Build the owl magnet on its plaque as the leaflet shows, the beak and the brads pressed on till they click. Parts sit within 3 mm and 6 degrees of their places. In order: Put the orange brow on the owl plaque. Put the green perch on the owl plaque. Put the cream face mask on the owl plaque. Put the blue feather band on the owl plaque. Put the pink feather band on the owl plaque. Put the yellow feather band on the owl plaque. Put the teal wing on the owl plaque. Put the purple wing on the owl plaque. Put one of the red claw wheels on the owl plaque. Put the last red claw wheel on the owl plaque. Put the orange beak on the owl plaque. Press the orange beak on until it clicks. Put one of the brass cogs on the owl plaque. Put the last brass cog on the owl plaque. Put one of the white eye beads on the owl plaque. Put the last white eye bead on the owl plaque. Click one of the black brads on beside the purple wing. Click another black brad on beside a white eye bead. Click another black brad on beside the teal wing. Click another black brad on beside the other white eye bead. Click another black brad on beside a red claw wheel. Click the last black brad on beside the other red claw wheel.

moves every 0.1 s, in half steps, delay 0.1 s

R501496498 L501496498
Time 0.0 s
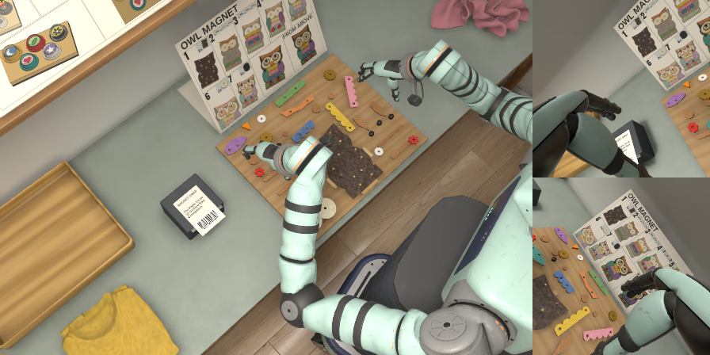C567 R573794430500600500417500556080t513490603i518589604m503590605e646800421 L507789377500600500583500444080t513510603i518411604m503410605e524782299

hold
R502494497e495502511 L502494497e496506505
Re489504522 Le493514510
R500496497e489506532 Le491520513
Re490500537 Le488520516
Re492498541 Le488520516
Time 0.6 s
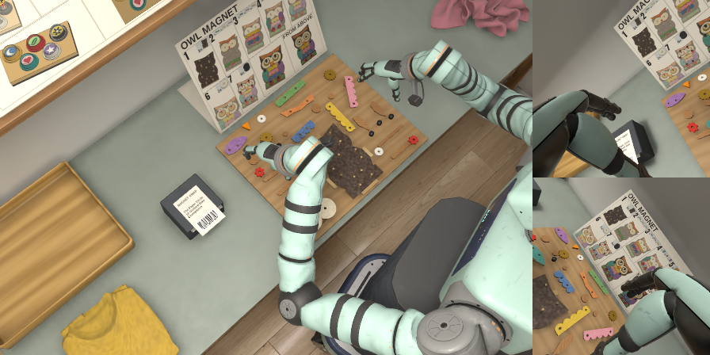C567 R573794430500600500417500556080t513490603i518589604m503590605e645801425 L507789377500600500583500444080t513510603i518411604m503410605e523785300

R501496498e495496541 L501496498e488518516
Re496494532 Le491516513
R502496497e496496522 L501496496e491510508
R502496497e497500510 Le495506504
hold
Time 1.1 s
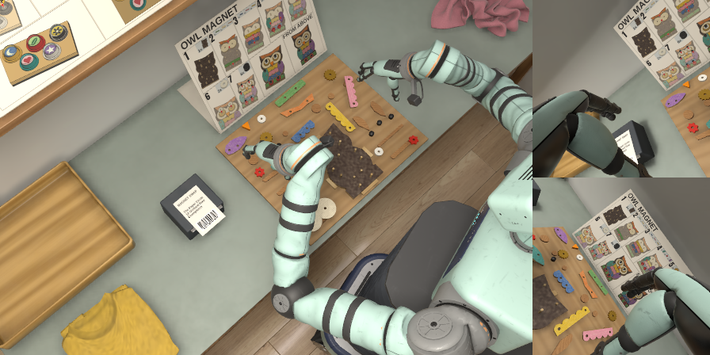C567 R573794430500600500417500556080t513490603i518589604m503590605e644799435 L507789377500600500583500444080t513510603i518411604m503410605e520789304

hold
hold
hold
hold
B502504497
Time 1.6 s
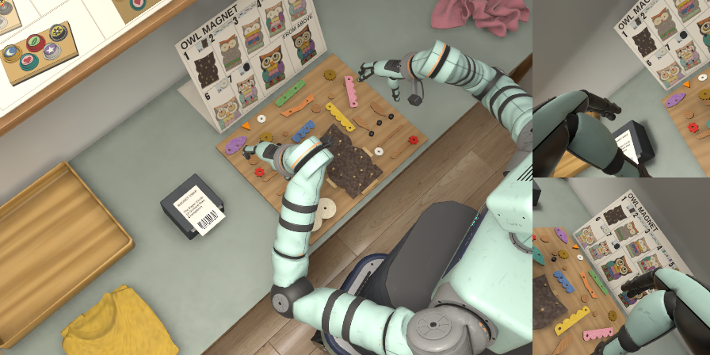C567 R573794430500600500417500556080t513490603i518589604m503590605e644799435 L507789377500600500583500444080t513510603i518411604m503410605e519790304

B506513491
B511525483
B516536475
B520545468
B523551464
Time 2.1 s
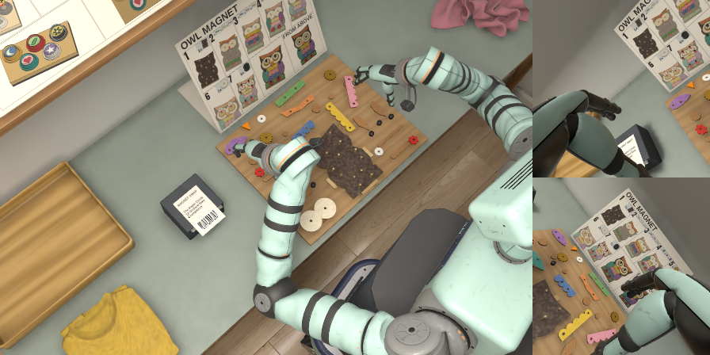C567 R567794425500600500422500562080t513490603i518589604m503590605e637799425 L497789377500600500578500438080t513510603i518411604m503410605e504790303

B525553463
B525552463
B522548466
B519542471
B515532477
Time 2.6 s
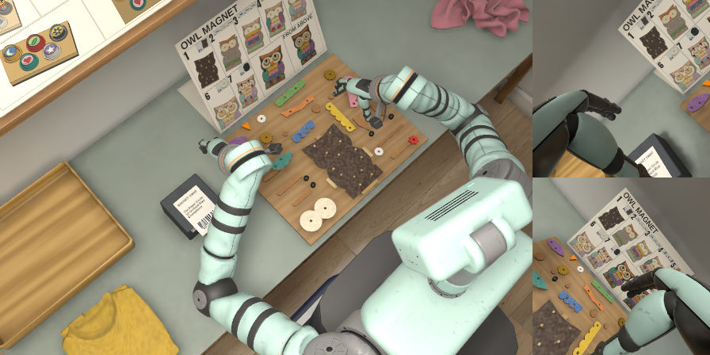C567 R555794417500600500430500572080t513490603i518589604m503590605e628800410 L480790378500600500570500429080t513510603i518411604m503410605e481790305

B509521485
hold
hold
hold
hold
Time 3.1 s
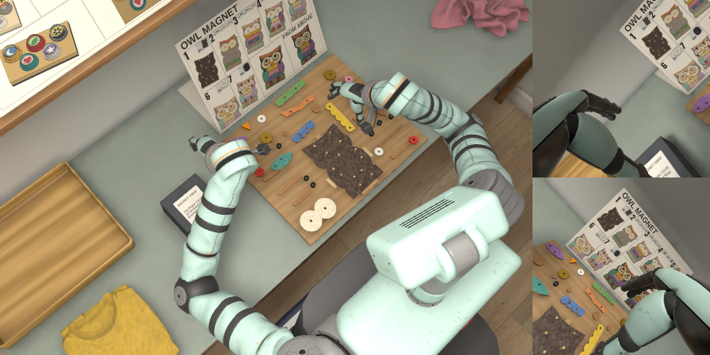C567 R554794415500600500433500574080t513490603i518589604m503590605e624799404 L477789379500600500567500426080t513510603i518411604m503410605e471790306

hold
hold
hold
hold
hold
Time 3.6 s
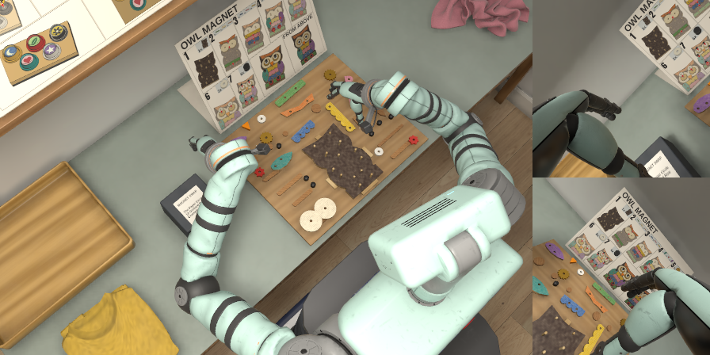C567 R553794415500600500433500574080t513490603i518589604m503590605e623799404 L476790379500600500567500426080t513510603i518411604m503410605e471790306

L504496498
L501496496
L495496486
L489496475e478492476
L481494454e455478452
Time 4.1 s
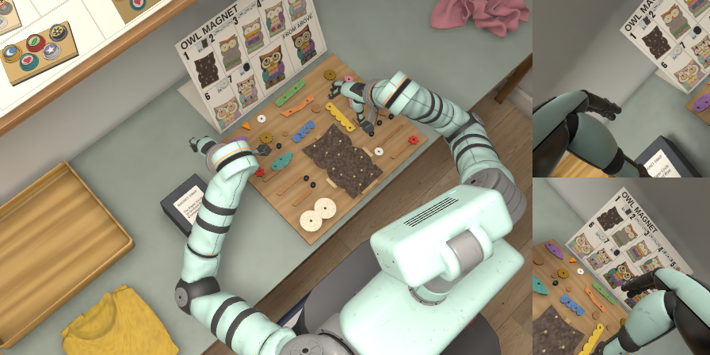C567 R553794415500600500433500574080t513490603i518589604m503590605e623799404 L476789378500600500567500426080t513510603i518411604m503410605e471790305

L473492435e444472434
L468492422e452482423
L463492411e464496417
L461492407e472500413
L460492409e478502412
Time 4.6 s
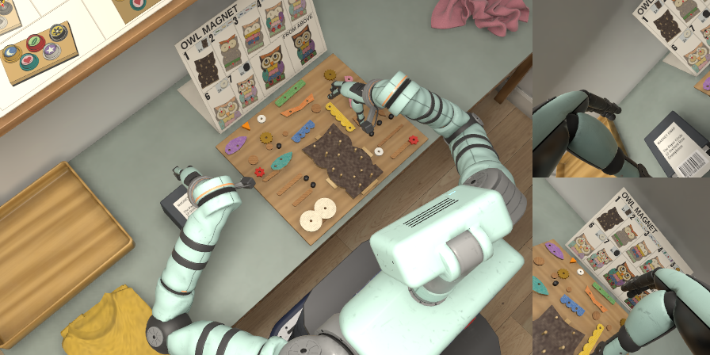C567 R553794415500600500433500574080t513490603i518589604m503590605e623800404 L466788356500600501567501426080t513510603i518411604m503410605e457785281

L460492409e486502411
L461492407e495504409
L461490407e502506410
L462492410e508508414
L464494414e515510422
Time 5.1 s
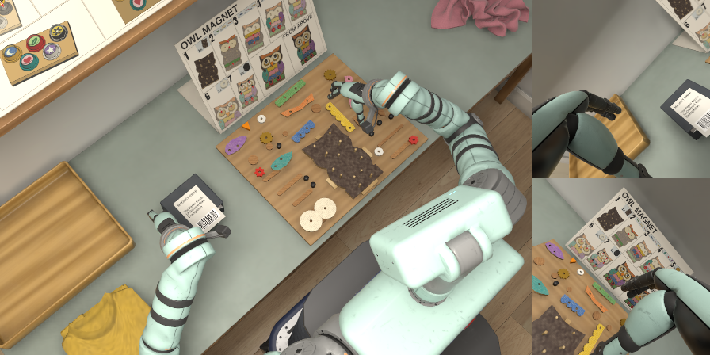C567 R553794415500600500433500574080t513490603i518589604m503590605e623800404 L456786333500600501567500426080t513510603i518411604m503410605e456787261

L466494421e518512431
L471492434e517510446
L478494449e514508461
L486496465e511506475
L492496477
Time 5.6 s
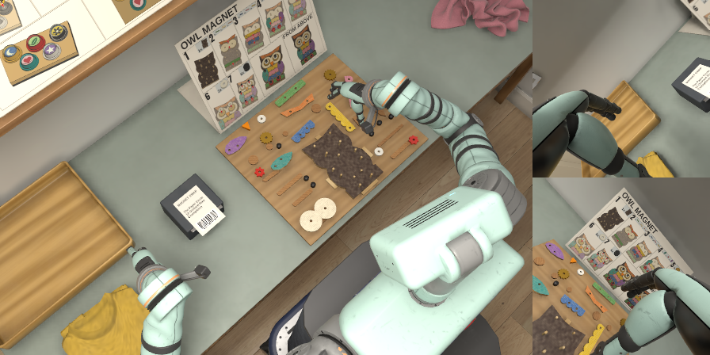C567 R553794415500600500433500574080t513490603i518589604m503590605e623800404 L448785315500600500567500426080t513510603i518411604m503410605e461790243

hold
hold
L501498498
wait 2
Ri499500500m500494500
Ri497500500m500472495
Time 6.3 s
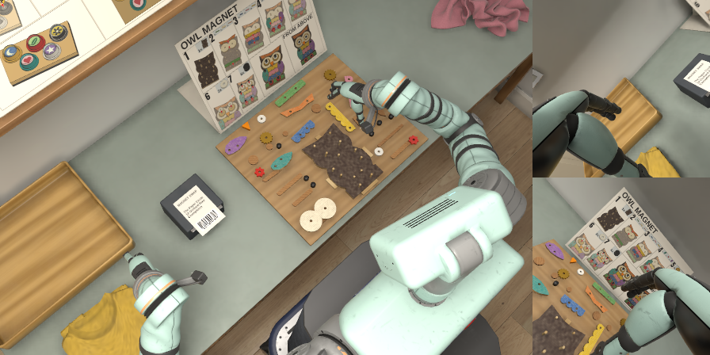C567 R553794415500600500433500574080t513490603i518589604m503589605e623800404 L447785313500600500567500426080t513510603i518411604m503410605e462790241

Ri496500500m501453477
Ri496500500m502458464
Rm503477467
hold
hold
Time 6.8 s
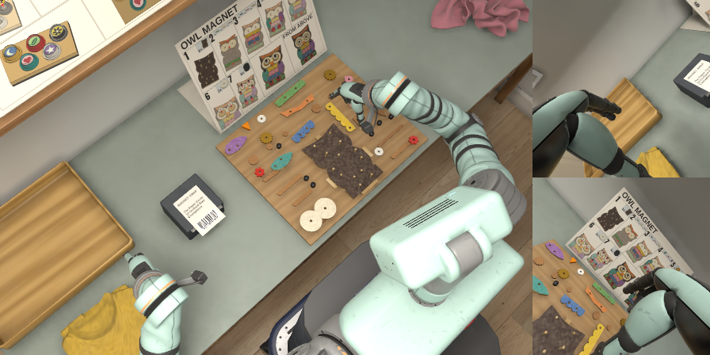C567 R553794415500600500433500574060t513489603i513588604m505537567e623800404 L447785313500600500567500426080t513510603i518411604m503410605e462790241

Rm500500495
hold
R497500498
R482508494497504500500e496488509
R465520490493508500500e495472521
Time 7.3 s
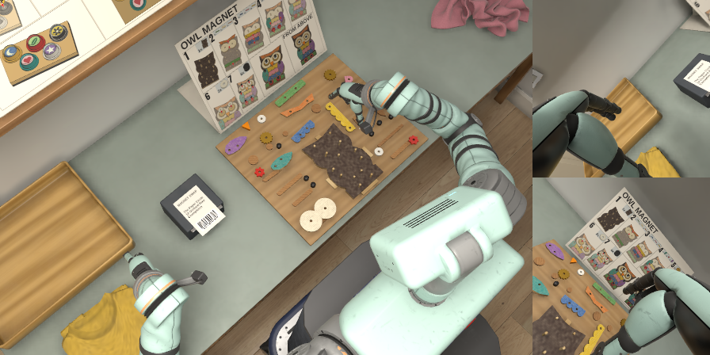C567 R551795415500600499434501575060t513489603i513588604m505537562e623798405 L447785313500600500567500426080t513510603i518411604m503410605e462790241

R455534490491512498500e491464526
R450548493494518498500e492456528
R454560501498522499500e493448530
R467570511500524500500e497446528
R481574523503524502500e502446524
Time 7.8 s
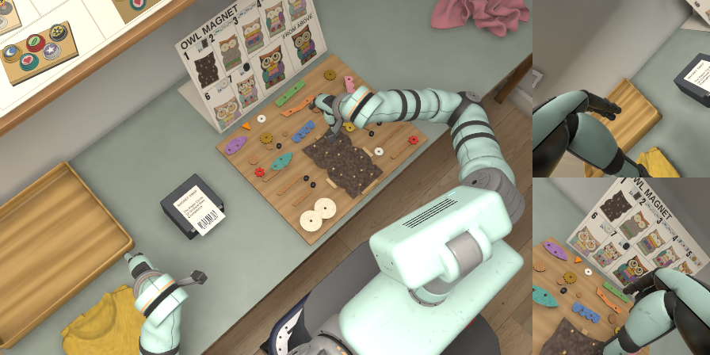C567 R539808414502600495446506584060t513489603i513588604m505537562e621788411 L447785313500600500567500426080t513510603i518411604m503410605e461790241

R497568535505522504500e506448519
R509558539506518502500e508454516
R514544535506514502500e506466512
R512526524505510504500e505478506
R507508510
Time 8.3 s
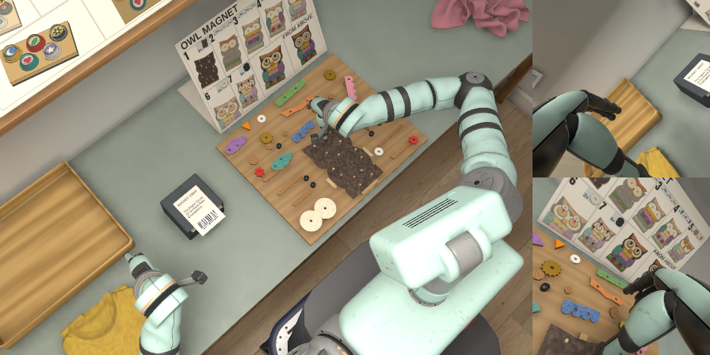C567 R539825424500600500462500593060t513489603i513588604m505537562e622775417 L447785313500600500567500426080t513510603i518411604m503410605e461790241

hold
hold
R501498498
hold
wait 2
R502494497
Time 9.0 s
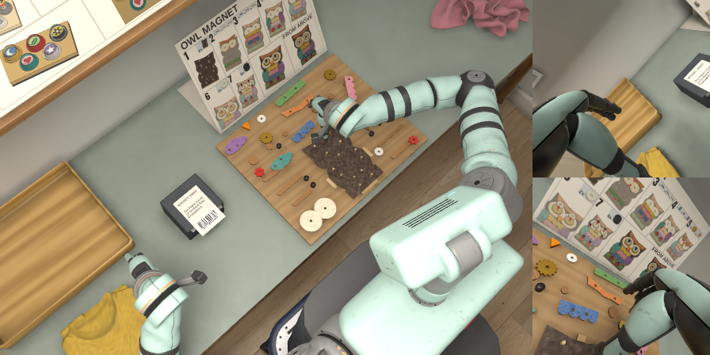C567 R539826424500600500463500593060t513489603i513588604m505537562e622774417 L447785313500600500567500426080t513510603i518411604m503410605e461790241

hold
hold
R500500507t500501500i500499500
R496504519t500506501i500494500
R491510536t500509499i500489493
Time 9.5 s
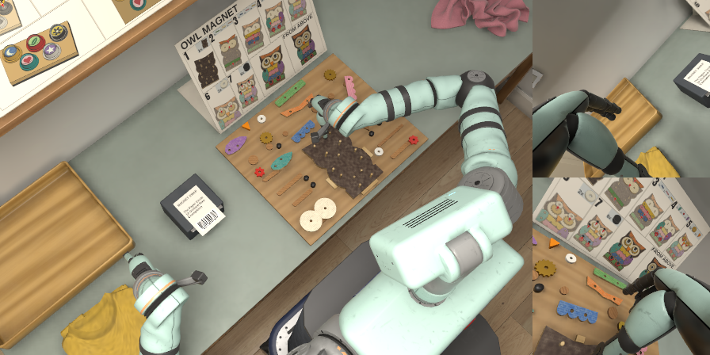C567 R539826425500600500463500593058t513490603i513586605m505537562e622774417 L447785313500600500567500426080t513510603i518411604m503410605e461790241

R486518549t500512494i500489490
R481528563t500513488i500489487
R478536573502502501500t500511488i501490492
R480540567t500511492i501490496
R485542554502502501500t501510496i501491499
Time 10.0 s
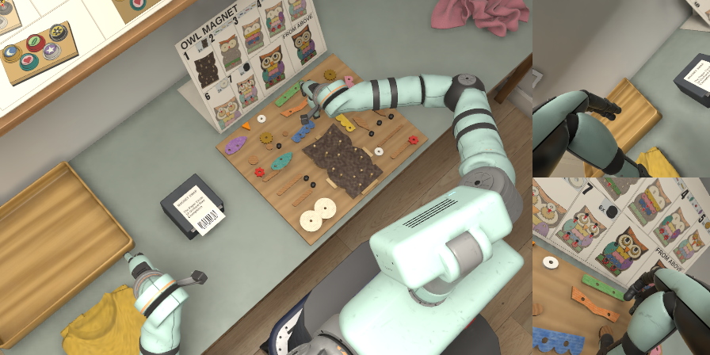C567 R534834442500600499463501593030t513509593i513566592m505537562e618777416 L447785313500600500567500426080t513510603i518411604m503410605e461790241

R490540537t501508499i501495500
R495536521t500503500i500495500
R498526509
R500516503i500498500
Rt500502500
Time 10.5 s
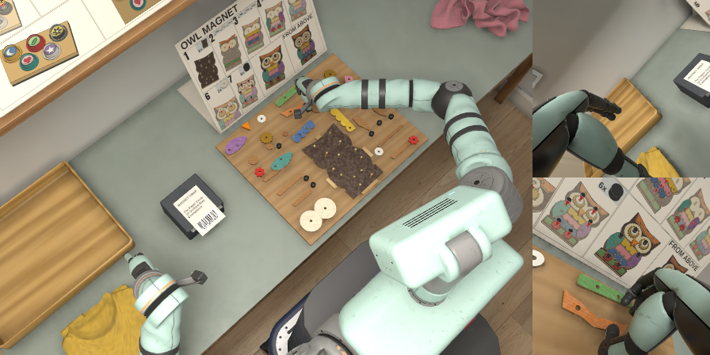C567 R532844449500600500464500593017t513517591i514558592m505537562e612783414 L447785313500600500567500426080t513510603i518411604m503410605e461790241

R501500498t501504500
Rt500501499i500498499
Rt501504498i501495498m500500498
Rt500500499i500499500m500499500
R500502500t500501501i499502501
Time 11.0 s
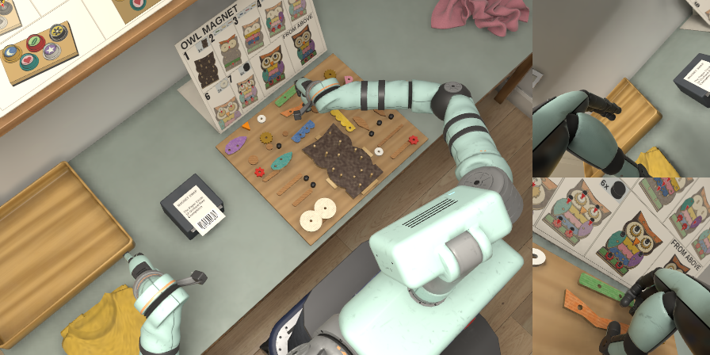C567 R531845449500600500464500593012t514521590i515555590m505537561e612783414 L447785313500600500567500426080t513510603i518411604m503410605e462790241

R498508499500502500500t500500501i499503501m500500501
R500524497
R500538497e485514494
R501536498
R503528500
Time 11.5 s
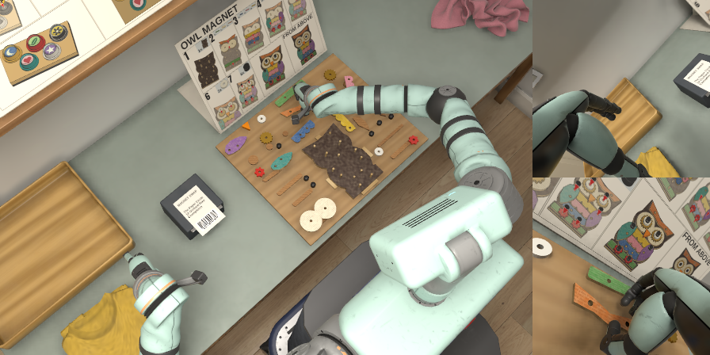C567 R531852449500600500465500594013t514521590i514557592m505537562e610786413 L447785313500600500567500426080t513510603i518411604m503410605e461790241

R501522498
R501516498
R501508498
hold
hold
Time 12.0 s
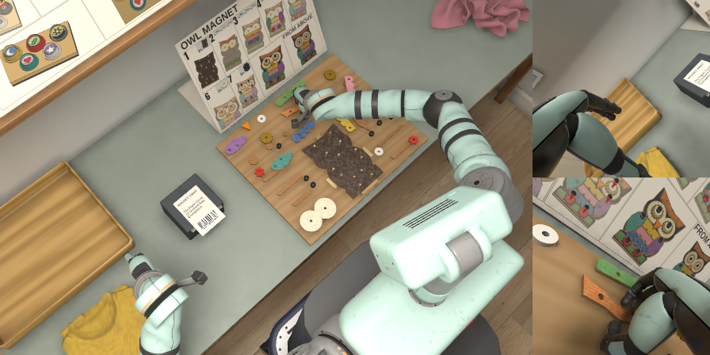C567 R531856449500600500465500594013t514522590i514557591m505537562e609788412 L447785313500600500567500426080t513510603i518411604m503410605e462790241

Rt500502500i500498501
Rt500505500i500496501
hold
Ri501496500
Ri501495500
hold
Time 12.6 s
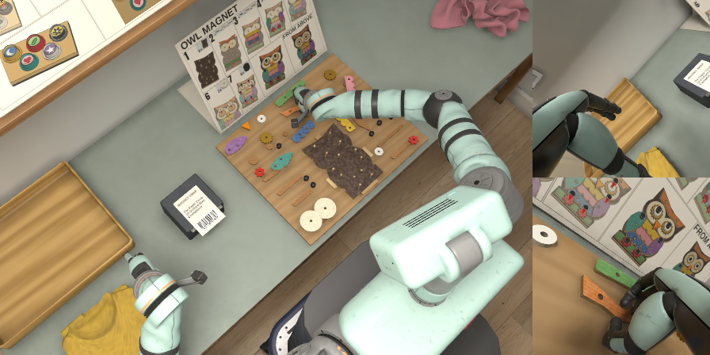C567 R531856450500600500465500594007t514526590i515555591m505537562e609788412 L447785313500600500567500426080t513510603i518411604m503410605e462790241

Rt500501500
Rt501502501i500496501
Ri500496501
Rt501502500
Rt501500499i500499499
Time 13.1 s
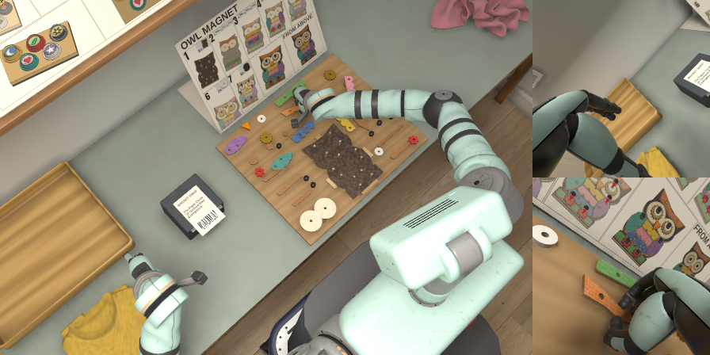C567 R531856449500600500465500594004t514527591i515551592m505537562e609788412 L447785313500600500567500426080t513510603i518411604m503410605e462790241

Rt501502498i501496498m500500498
Rt501505497i501494497m500500497
hold
R502498497t500505498i501494498m500500497
R502494497
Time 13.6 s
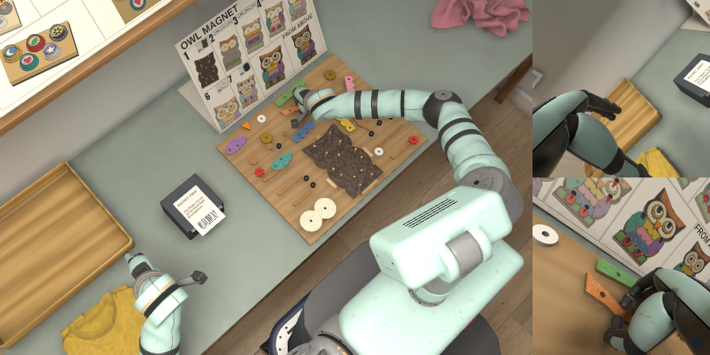C567 R531856449500600500465500594003t515528590i515551591m505537559e609788412 L447785313500600500567500426080t513510603i518411604m503410605e461790241

R503486500m500500497
R503478500t500503499i500496499
R504472495t500502499i500498499m500500497
R511462481500498500500
R522454464500494500500
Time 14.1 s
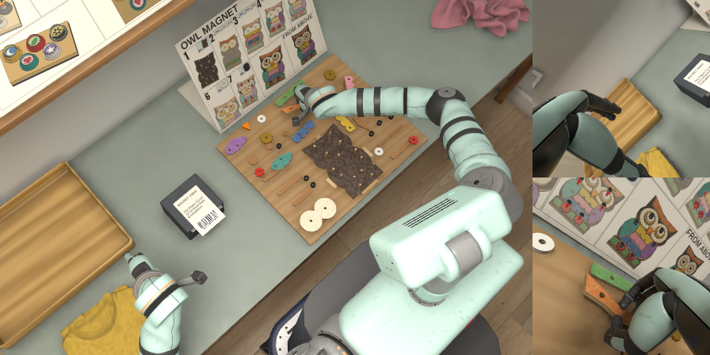C567 R531851448500600500465500594003t514528590i515550591m505537555e610787413 L447785313500600500567500426080t513510603i518411604m503410605e461790241

R534460443503492500500i501496498
R546472424503490500500t501504499e556486501
R549488419502490501500i501495498m500501499e554492497
R546502424502492501500t501505498e546500491
R537514440500494500500t501506498i501494498
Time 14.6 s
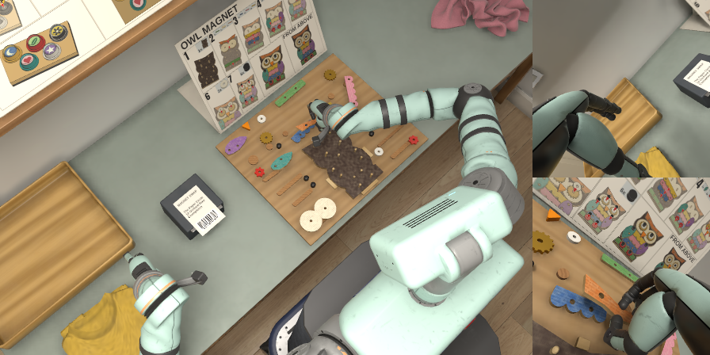C567 R542845431499600503457497590003t515528590i515550591m505537554e624783413 L447785313500600500567500426080t513510603i518411604m503410605e461790241

R525524456500494500500t500507497i501494497m500500499
R513524475t500505498
R506518492t500503499i500496498
R504508498498500499500t500502499i500497498m500500501
hold
